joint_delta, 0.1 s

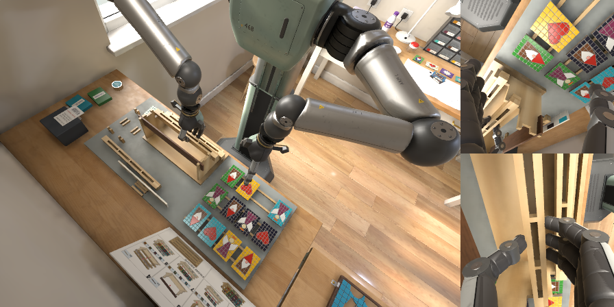R joints 101 16 -123 115 -60 -4 6, 414 -75 984, 1 -3 -100, -100 1 -1, 18, tips 0 -20 144, 23 15 146, 0 15 146, -23 15 147. L joints 91 54 -102 134 -71 -11 21, 394 179 1042, 9 -16 -98, 83 55 -1, 126, tips 0 76 145, 23 -74 147, 0 -74 147, -23 -74 147. Torso joints 883. Base. Camera 776 296 1742, -45 -23 -86, -60 79 11

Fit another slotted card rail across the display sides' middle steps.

R495502502476501536477485t500527488i500485494m500486495r500484493 L500500500501500500500500t500500500i500500500m500500500r500500500 B500500500
